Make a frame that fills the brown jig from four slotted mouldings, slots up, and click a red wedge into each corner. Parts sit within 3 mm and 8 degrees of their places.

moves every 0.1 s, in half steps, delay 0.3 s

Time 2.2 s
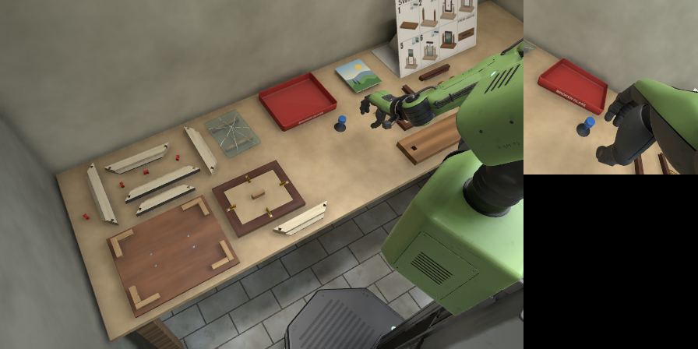C557 R588734453492598519466479592039t515520624i524573625m506574625r490540567e659647422

R534534567506536501500t501515497i499492499m500492498r500500499
R528534572504538500500t499495501i501502500m500502501r500500501
R525532576502538498500
R523528578498538498500
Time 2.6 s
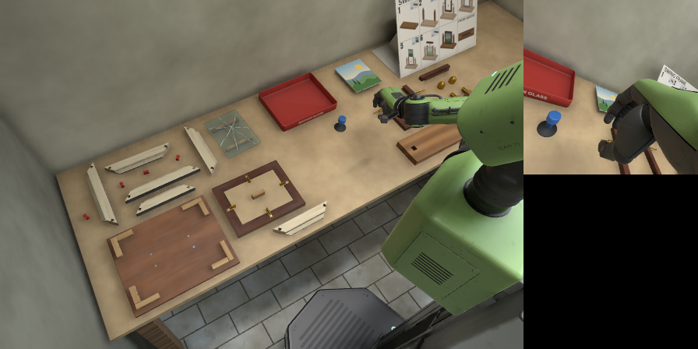C557 R600742467496596527492473596028t516526623i523569625m506570625r490540565e669674406

R525524580496538498500
R525520580494536499500
R527514580492536499500
R531510578490536499500
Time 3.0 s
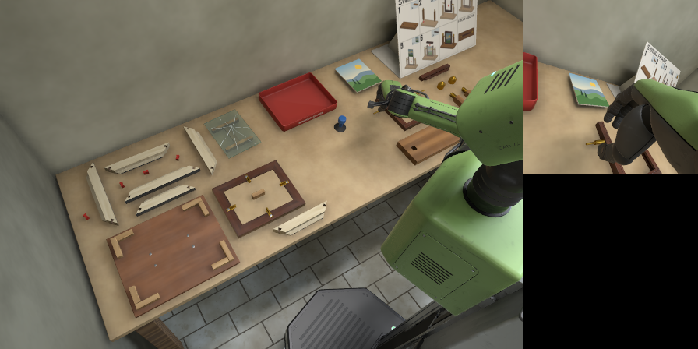C557 R605748483504597526518474595033t515523624i524571625m506571625r490540566e658696400

R535508577488536501500
R536506567488532503500
R535504555488528503500
R534502541490522503500
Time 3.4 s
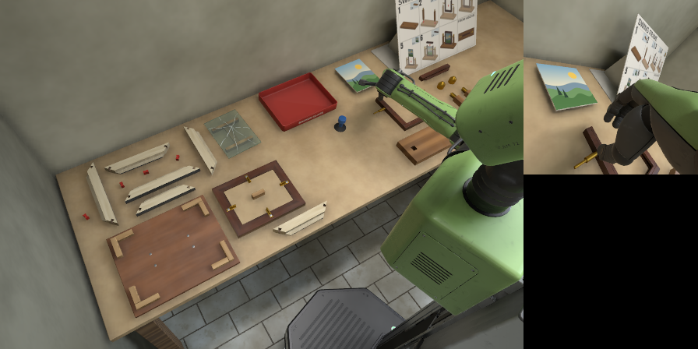C557 R610751497510598517539480590034t515522624i524571625m506571625r490540566e641704407

R526502528494516503500
R515502515496508502500
R506502505
hold
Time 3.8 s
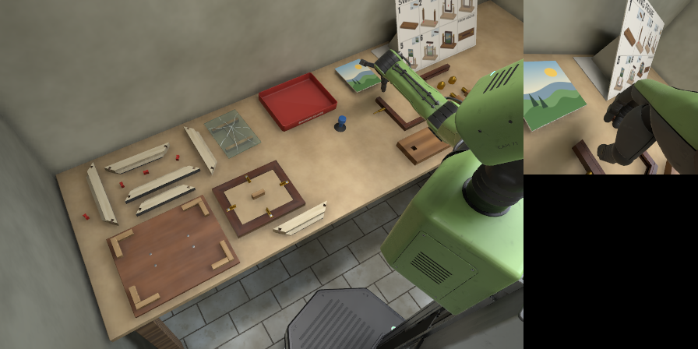C557 R617753509509600504558491581034t515522624i524571625m506571625r490540566e626700417

hold
hold
B500500502
B500500509
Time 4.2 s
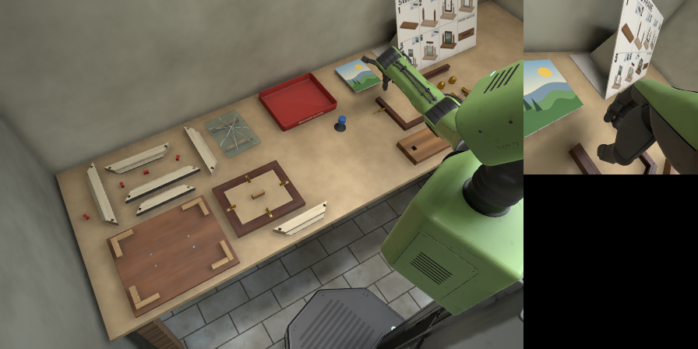C557 R618753510508600503560493580034t515522624i524571625m506571625r490540566e624698419

B500500518
B500500527
R496502500 B500500536
R496502500 B500500544
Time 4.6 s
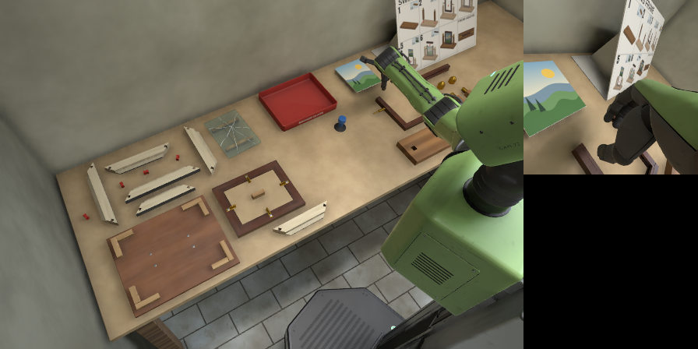C557 R615753511508600503559492580034t515522624i524571625m506571625r490540566e623698419

R496502500 B500500551
R496502500 B500500558
B500500564
B500500569
